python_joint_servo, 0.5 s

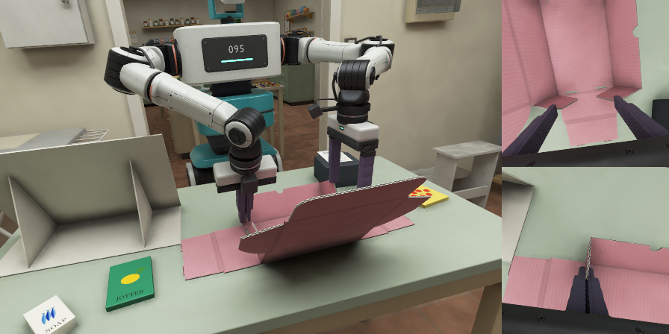R joints 89 15 -114 65 -64 81 -133, 466 -102 846, -34 2 -94, 5 100 0, 2. L joints 84 25 -90 75 -93 88 -43, 536 137 901, -3 0 -100, -100 6 3, 109. Torso joints 385. Base. Camera 1078 -257 1230, -89 26 -38, 31 95 -7
right.servo_j([1.560, 0.259, -1.990, 1.139, -1.124, 1.410, -2.315])
right.gripper.move(0.002)
left.servo_j([1.467, 0.436, -1.567, 1.311, -1.630, 1.530, -0.751])
left.gripper.move(0.109)
torso.move(0.385)
base.move(0.000, 0.000, 0.000)

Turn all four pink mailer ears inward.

right.servo_j([1.554, 0.252, -1.987, 1.117, -1.117, 1.417, -2.322])
right.gripper.move(0.026)
left.servo_j([1.449, 0.460, -1.580, 1.365, -1.663, 1.493, -0.718])
